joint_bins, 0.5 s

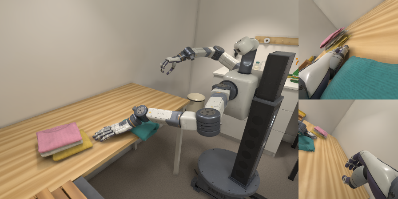R joints 115 4 -89 89 -97 33 -146, 482 261 987, 19 44 -88, 34 81 48, 27, tips 15 26 124, 21 67 125, 4 68 126, -12 68 122, -27 70 109. L joints 89 114 -99 98 35 -51 74, 329 791 734, 14 30 -94, -39 -86 -33, 30, tips 55 -104 74, 27 -144 96, 4 -154 101, -17 -145 97, -40 -123 85. Torso joints 439. Base. Camera -340 1115 1315, 69 -59 -42, -65 -76 1

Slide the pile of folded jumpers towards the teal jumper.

121 129 119 137 106 120 146 70 128 128 128 128 128 128 128 128 128 128 128 128 128 128 128 128 128 126 128 127 129 130 79 128 128 128 128 128 128 128 129 129 128 128 128 128 128 128 152 128 128 128
